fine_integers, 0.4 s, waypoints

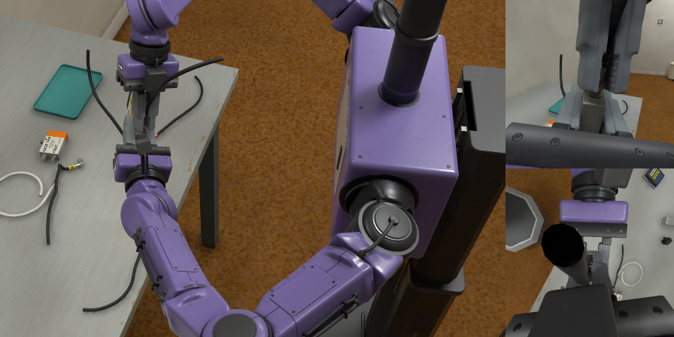R 482 34 1153, 7 36 -93, 83 49 26, 11. L 505 3 1109, 31 -95 0, -92 -30 -26, 24. Camera 231 833 2049, 4 -63 -78, -99 -11 4
48212,3383,115300,-14264,-26179,-5465,1069,50529,318,110941,13330,-12690,16225,2405

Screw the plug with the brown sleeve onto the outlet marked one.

48436,3381,115458,-24107,-16577,-8124,0,50492,354,111008,13357,-12640,16234,39
